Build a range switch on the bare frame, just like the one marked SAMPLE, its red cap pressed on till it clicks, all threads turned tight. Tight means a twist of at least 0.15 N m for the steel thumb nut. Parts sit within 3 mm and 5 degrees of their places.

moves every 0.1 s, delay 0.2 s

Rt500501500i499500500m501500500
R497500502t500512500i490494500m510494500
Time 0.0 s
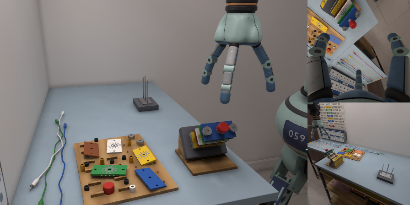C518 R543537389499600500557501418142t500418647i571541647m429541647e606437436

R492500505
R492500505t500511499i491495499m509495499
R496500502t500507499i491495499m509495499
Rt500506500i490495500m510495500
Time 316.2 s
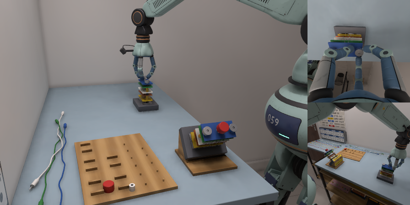C518 R488568548500600501520499598028t500478647i519510646m481511647e554471503

Rt500506500i496499500m504498500
R500500501
Rt500506500i496498500m504498500
Rt500506500i496498500m505497500
Rt500501499i496498500
Rt500503498i499499499m502499499
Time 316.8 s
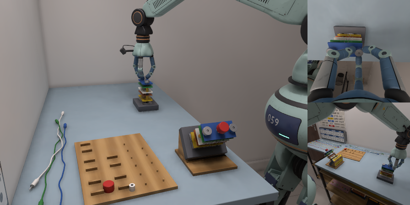C518 R488568548500600501520499598020t500483647i516510646m484509647e554471503

Rt500510495i489493494m511494494
Rt500519490i480488487m520488486
Rt500523487i474485482m525485481
Rm525485482
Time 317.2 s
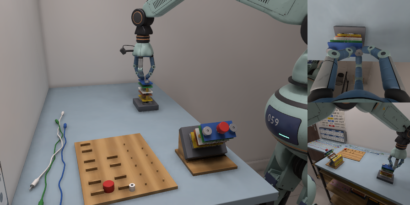C518 R488568548500600501520499598016t500484647i515509646m486508647e554471503

Ri476486483m524485483
hold
R500499500500506500500
R500499500500516500500
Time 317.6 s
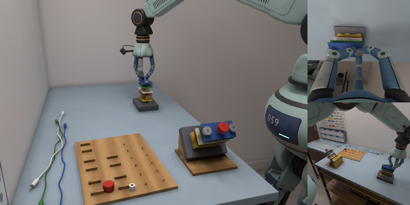C518 R488568548500600501520499598015t500485646i514508646m487508646e554471503

R500499500500522500500
R500499500500525500500
R500499500500520500500i475487483m521482483
Ri474489483m519480484
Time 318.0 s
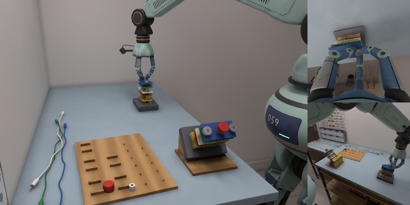C518 R488568548500600501549500587015t500485646i515506646m490511645e554471503

R499499501
hold
Ri472490483m517479484
R499499501500506500500
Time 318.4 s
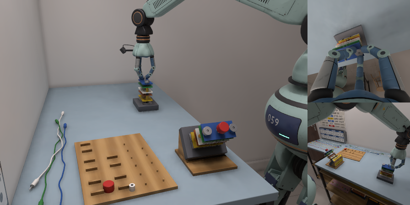C518 R488568548500600501555500583015t500485646i516506646m490511645e554471503

R499499501500514500500i472491483m517478484
R499499500500515500500
hold
Rt501522488m517477484
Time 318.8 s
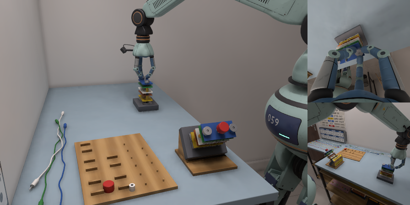C518 R488568548500600500567500574014t500485646i515507646m489510645e554471503

hold
hold
R499499501501507500500
R499499501501513500500t501522488i473491483m517476483
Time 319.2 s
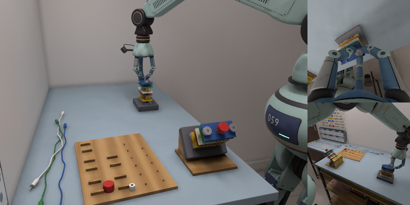C518 R488568548500600500568500573014t500485646i515507646m489510646e554471503

R500499500500509501500
hold
R499499500500501500500
hold
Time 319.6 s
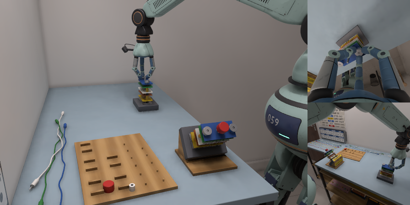C518 R488568548499600501576500565014t500485647i514508646m488508646e554470503

hold
R499499501500507500500
R499500501500513500500
R500500501500510500500t501521488i474487483m521490487
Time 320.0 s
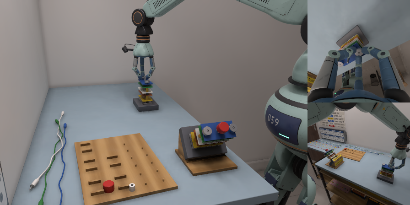C518 R488568548499600501577500563014t500485647i514509646m486504645e554471503

Rt501519488i475483481m514503495
Ri478483483m519504491
hold
Rt500514492i482487488m513499493
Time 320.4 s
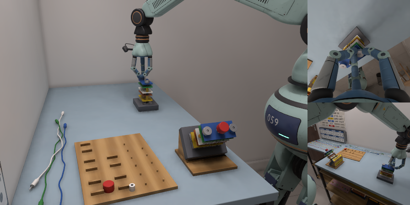C518 R487568548499600501584501554011t500488645i512511645m491491640e554471503

Rt500505498i493495497m505501499
Rt500499500i501501500m499500500
Rt500497500i502502500m497502501
Rt500496499i504503499m495503500
Rt500493500i506502500m494510504
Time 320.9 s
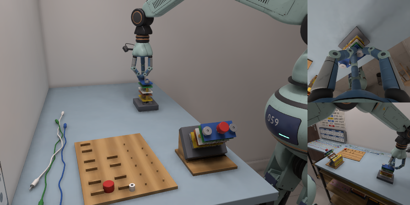C518 R487568548499600501584500554015t500486646i514511646m489491640e554471503

R501500500t500493500i505500501m491513506
Ri502498501m492519507
R500500500500499500500t500499501m493518506
R500500500500492500500m499509502
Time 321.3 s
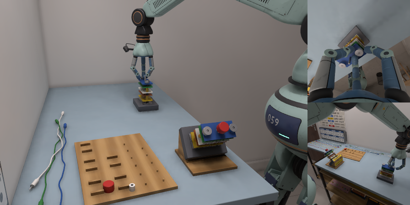C518 R488568548499600501584500554026t500478646i519513646m482500644e554471503

R500500500500483500500t500501500i500499500m501502500
R500500500501474500500m502498499
R500500500501468500500m502498499
R500500500500466500500
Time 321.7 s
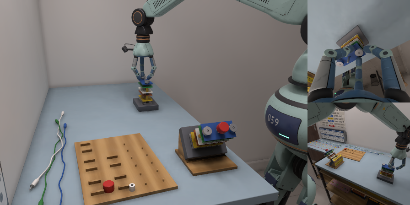C518 R488568548499600501573500568029t500478647i519511646m479512647e554471503

R500500500500468500500
R500500500500475500500
R500500500500482500500
R500500500500490500500
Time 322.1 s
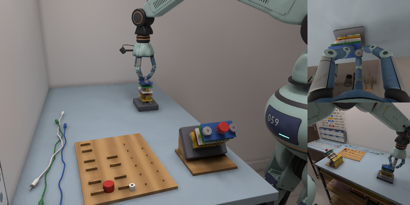C518 R488568548499600501532499595028t500478646i519511646m481511646e554470503

hold
hold
Rt500504500i496498500m504498500
hold
Rt500504500i496497500m504498500
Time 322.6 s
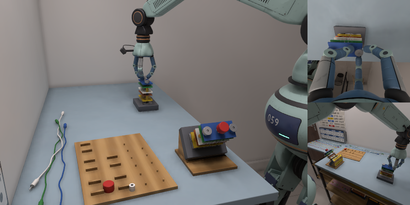C518 R488568548499600501520499598028t500478646i519511646m481511646e554470503

Rt500504500i496497500m504498500
Rt500504500i496497500m502499500
Rt500502500i500500499m499500500
Rt500507496i490494494m510494494
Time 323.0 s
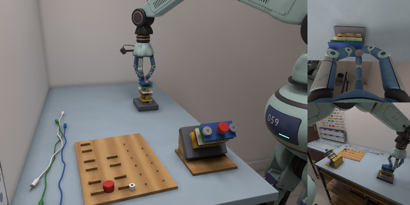C518 R488568548499600501520499598019t500483647i515508647m484509647e554470503

R500501500t500514492i480489487m520488488
Rt500520488i473485481m527485481
Ri474485482m526486483
R500500500500502500500m525488483
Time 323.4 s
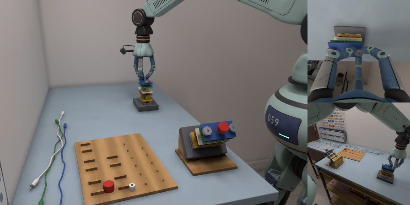C518 R488568548499600501520499598015t500485645i514508646m486507646e554470503

R500499500500511500500t500518490m525488484
R500499500500520500500
R500500500500524500500
R499499500500523500500
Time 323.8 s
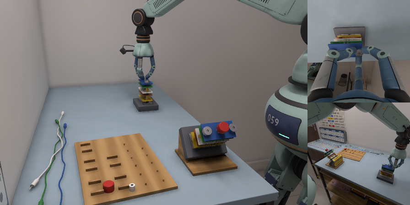C518 R488568548499600501536499593014t500485645i515507646m488508645e554470503

R499499501500515500500i472489482m521485484
R500500501500506500500
Ri471491482m520482485
hold
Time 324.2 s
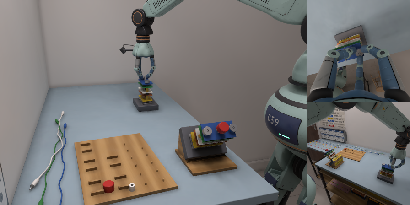C518 R488568548499600501556499583015t500485645i516504646m489510645e554470503

R500499501500501500500
R500499501500509500500i470492482m520481484
R500500501500517500500
R501500500500513500500i471494483
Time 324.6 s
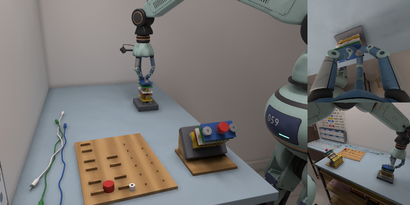C518 R488568548499600501558499582014t500485645i515504646m489510646e554470503

Ri471496483m520479483
hold
Ri471497483m519478483
R501499500500502500500
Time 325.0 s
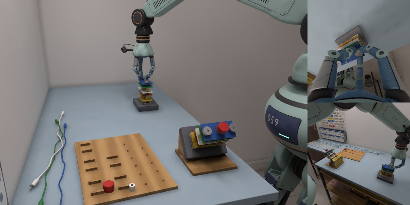C518 R488568549499600501569500572014t500485645i514503645m489511646e554470503

R501499499499511500500t501519489i470498483m518477483
R501500499499519500500
R501500500500515500500t501518490i469499483m518476483
Rt501518490i469500483m517475483
R501499499
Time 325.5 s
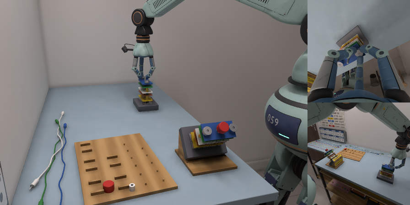C518 R488568549499600500579500562014t500486645i514503645m489511646e554471503

Rt501518490i469501483m517474483
hold
R501500499500503500500t501518489i469502483m517473482
R501500499500506500500t501519490i469503483
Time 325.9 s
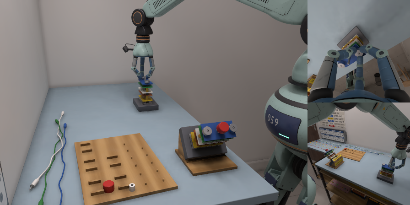C518 R488568549499600501582500557014t500485645i514503645m488511646e554471503

Rt501518490i468503483m516472482
Rt501518490i468503483
Rt501518489i469503483
Rt501518489i469503483m517472481
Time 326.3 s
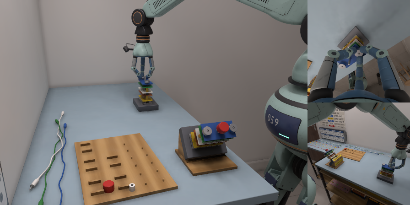C518 R488568549499600501585500553014t500486645i514503645m488510646e554471503

R501499498500502500500t501518489
R501499498500506500500t501518490
R502500498500509500500t501518490
hold
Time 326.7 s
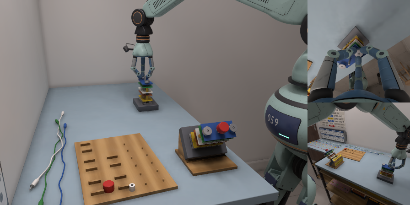C518 R488568549499600501586500552014t500486645i513505645m485507646e554471503

R502499498499503499500t501518490m521477481
hold
Rt501518490m522478481
hold
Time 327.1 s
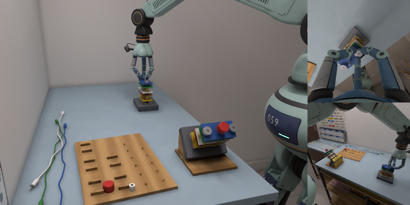C518 R488568549500600501589500545014t500486645i511507645m483505646e554471503

Rt501514493i479495488m518484487
Rt500505498i492499497m506494497
Rt500499500i501501500m499500500
Rt500497500i502502500m497501500
R500500498500500500500t500497500i502503500m496501500
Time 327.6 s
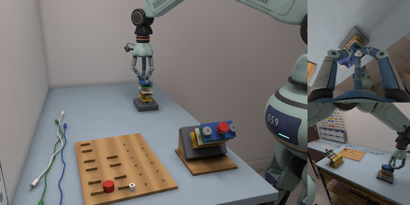C518 R488568549500600501589500545016t500485646i513507646m483506647e554471503

hold
Rt500499500m499501500
Ri499501499
hold
hold
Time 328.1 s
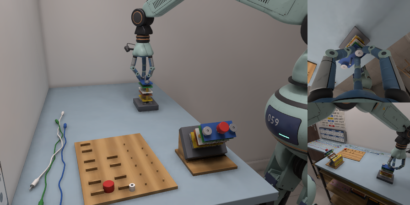C518 R488568548500600501589500545023t500482646i516510646m480508646e554471503

R501488500i498499499m505501499
R501476497500499500500t500504499i494496498m509499497
R500474481500494500500t500505498i492495497m510497496
R500482464500488500500m507497497
R499494448500483500500t500496502i505503503m496503503
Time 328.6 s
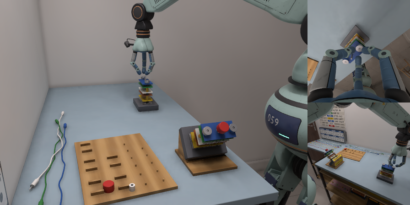C518 R488561547500600501588500547016t500483645i513508645m485508645e555468502

R500505439500480500500i508504503
R500510436500478499500m494504503
R500510437499478499500
R500510437499479500500
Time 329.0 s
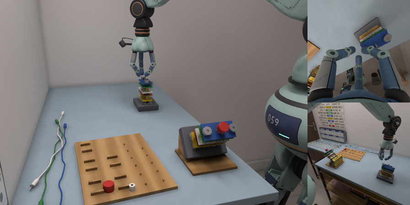C518 R488560523499600501573500569020t500481646i515509646m484509646e557456490

R500510436499479500500
R500510437500479500500
R500511437500479500500
R500511436499478499500
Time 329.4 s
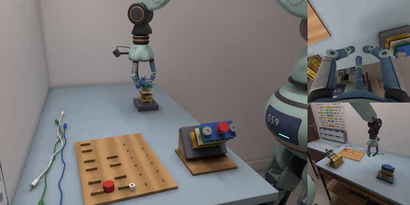C518 R488565495499600501546499589023t500481647i517510646m483510647e556451476

R500511435499478499500
R500510436499479500500
R500510437499479500500
R501511436499478500500
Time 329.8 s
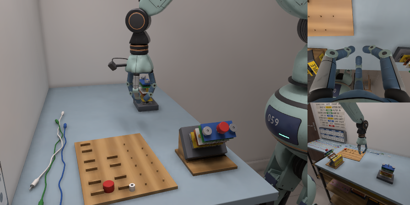C518 R488569467500600501514499599023t500481647i517510646m483510647e554450462

R500511435499478500500
R500510436499479500500
R500511437499479500500
R499511436499478500500
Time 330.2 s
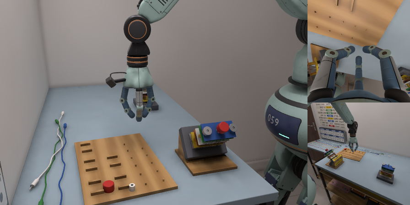C518 R489575435500600501478499598023t500481647i517510646m483510647e552454445

R500511436499479500500
R500510436499479500500
R500510438499479500500
R500511444499481500500
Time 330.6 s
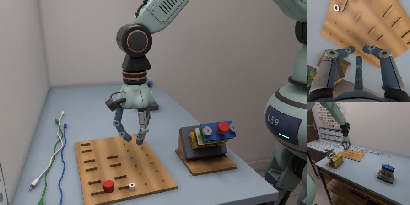C518 R489579406500600501447500585023t500481647i517510646m483510647e551461430

R500513451499483501500
R500517469499489501500
R500519484499495500500
R499512496
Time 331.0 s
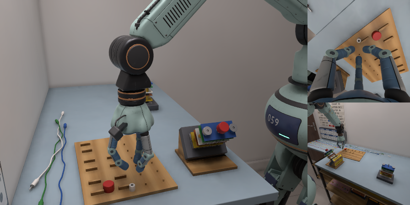C518 R489585385500600500428500569023t500481647i517510646m483510647e551471418

hold
R500500500500500501500
R500499500
hold
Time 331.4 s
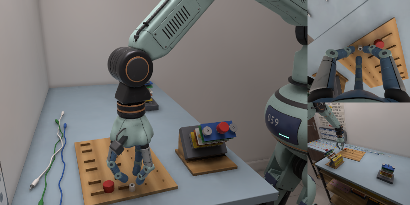C518 R489589384500600500427500569023t500481647i517510646m483510647e550474418

hold
hold
R500507500
R499514501
R499517501
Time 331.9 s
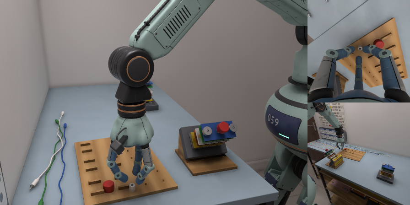C518 R489588384500600500427500569023t500481647i517510646m483510647e550474417

R499514501
R500508500
R500503500
hold
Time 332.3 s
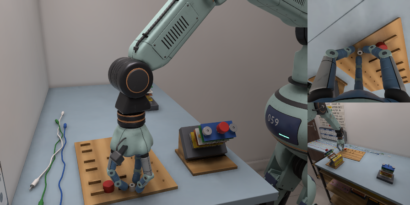C518 R488595384500600500427500569023t500481647i517510646m483510647e549478417

hold
Rt500506500i496498500m504497500
hold
Rt500506500i496498500m504497500
Rt500506500i496497500m505497500
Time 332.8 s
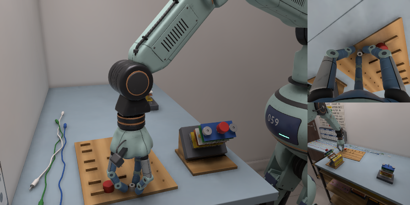C518 R488595384500600500427500569020t500483647i516509646m484509647e548478417

Rt500505500i496497500m505498500
Rt500506500i496497500m505498500
Rt500503498i496498498m504498498
Rt500504497i494497496m506496496
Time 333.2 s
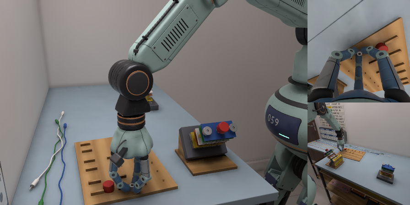C518 R488595384500600500427500569010t500489648i513507647m488507648e548478417

hold
hold
Rm506497497
hold
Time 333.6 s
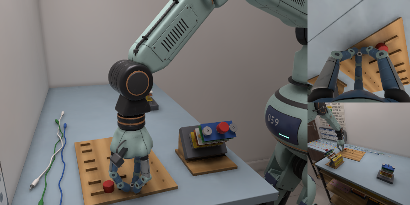C518 R488595384500600500427500569009t500489647i512507646m488506647e548478417

hold
R500496500
R500490501
R500483504
R500479509500502500500
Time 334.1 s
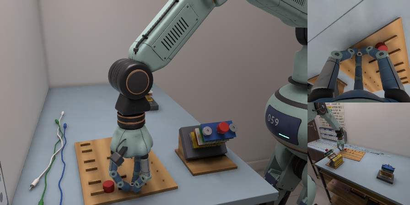C518 R488594384500600500427500569009t500489647i512507646m488506647e549478417

R500480527500506500500
R501485546500509499500
R501487557500511499500
R501488561500512499500
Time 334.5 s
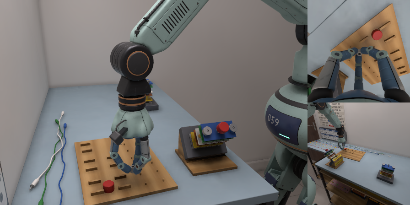C518 R489586393499600500431500573009t500489647i512507646m488506647e550470421

R502488562500512499500
R502487563500513500500
R501487563501513500500
R501487564501513499500
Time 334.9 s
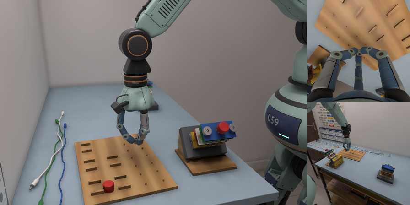C518 R489581420500600499446501584009t500489647i512507646m488506647e550460435

R501488562501512499500
R501487563501512499500
R501487563500512499500
R501487563500513499500
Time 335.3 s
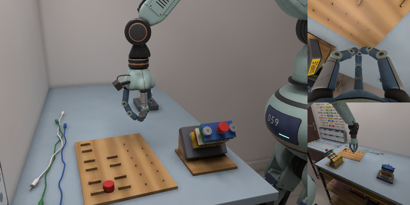C518 R490574452501600499465501594009t500489647i512507646m488506647e553452454

R501488563501513500500
R501487563501512500500
R501487563501512499500
R501488562501512499500
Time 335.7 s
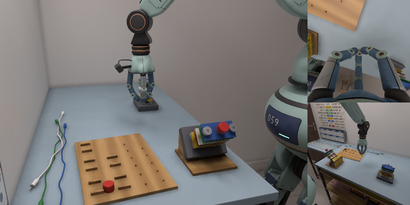C518 R490568480501600499484501599009t500489647i512507646m488506647e555450468

R501488561501512499500
R501488562501513500500
R501488563501513500500
R501488563501512499500
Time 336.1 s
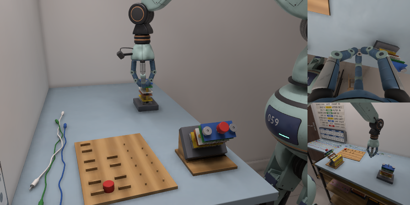C518 R490563504502600499500501600009t500489647i512507646m488506647e556451478

R501489557501511499500
R501491550501510500500
R501497535500507500500
R500502523500505500500
